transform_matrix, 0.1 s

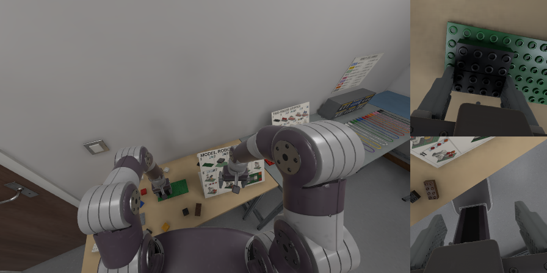R 325 -130 268, 0 0 -100, 0 -100 0, 94. L 396 244 27, 1 0 -100, 30 -95 0, 63. Base. Camera 22 -2 867, 72 -1 -69, -1 -100 0
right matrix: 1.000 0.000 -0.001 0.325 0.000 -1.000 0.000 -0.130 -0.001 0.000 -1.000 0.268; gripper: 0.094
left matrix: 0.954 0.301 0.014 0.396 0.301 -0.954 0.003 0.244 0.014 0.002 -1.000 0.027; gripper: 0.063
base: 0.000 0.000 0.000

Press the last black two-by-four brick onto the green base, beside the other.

right matrix: 1.000 0.000 -0.001 0.324 0.000 -1.000 0.000 -0.129 -0.001 0.000 -1.000 0.268
left matrix: 0.954 0.301 0.011 0.394 0.301 -0.954 0.002 0.243 0.011 0.001 -1.000 0.015; gripper: 0.054
